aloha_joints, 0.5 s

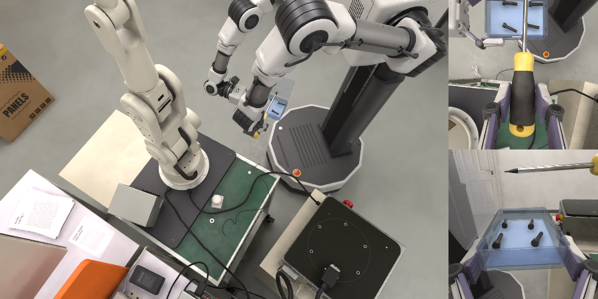R joints 73 -15 50 55 -100 22, 390 44 163, -77 64 -1, 64 77 0, 87. L joints 123 1 109 32 -37 19, 451 184 259, -29 -33 -90, -76 65 0, 32. Torso joints 785. Camera 645 680 1174, -5 -43 -90, -97 23 -5
[2.143, 0.025, 1.894, 0.552, -0.637, 0.328, 0.34, 1.278, -0.256, 0.872, 0.961, -1.742, 0.379, 0.91, 0.785]

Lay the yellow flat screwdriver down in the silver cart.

[1.949, 0.197, 1.537, 0.296, -0.763, 0.449, 0.00, 1.277, -0.257, 0.872, 0.960, -1.744, 0.379, 0.73, 0.785]
